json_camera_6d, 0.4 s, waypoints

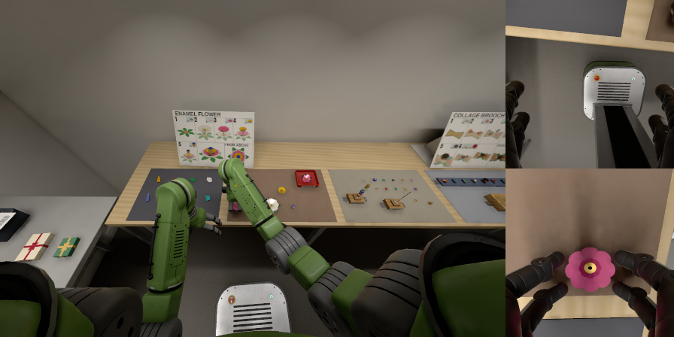R -74 165 793, 0 63 77, 0 77 -63, 48, tips 18 -32 146, 18 32 146, -18 32 147, -18 -32 147. L -201 229 637, 0 63 78, 100 -5 4, 126, tips 18 74 147, 18 -74 147, -18 -74 147, -18 74 147. Base. Camera 742, 0 -63 -78
{"right": {"position": [-0.074, 0.165, 0.793], "rotation": [1.000, 0.002, -0.003, -0.003, 0.774, -0.633], "gripper": 0.048, "thumb": [0.018, -0.032, 0.146], "index": [0.018, 0.032, 0.146], "middle": [-0.018, 0.032, 0.147], "ring": [-0.018, -0.032, 0.147]}, "left": {"position": [-0.201, 0.229, 0.637], "rotation": [-0.064, -0.775, 0.629, 0.998, -0.050, 0.040], "gripper": 0.126, "thumb": [0.018, 0.074, 0.147], "index": [0.018, -0.074, 0.147], "middle": [-0.018, -0.074, 0.147], "ring": [-0.018, 0.074, 0.147]}, "base": [0.000, 0.000, 0.000]}

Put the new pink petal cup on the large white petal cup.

{"right": {"position": [-0.074, 0.166, 0.794], "rotation": [1.000, 0.002, -0.001, -0.003, 0.775, -0.631], "gripper": 0.042, "thumb": [0.018, -0.027, 0.146], "index": [0.018, 0.027, 0.146], "middle": [-0.018, 0.026, 0.147], "ring": [-0.018, -0.026, 0.147]}, "left": {"position": [-0.201, 0.229, 0.637], "rotation": [-0.064, -0.775, 0.628, 0.998, -0.050, 0.040], "gripper": 0.126, "thumb": [0.018, 0.074, 0.147], "index": [0.018, -0.074, 0.147], "middle": [-0.018, -0.074, 0.147], "ring": [-0.018, 0.074, 0.147]}, "base": [0.000, 0.000, 0.000]}
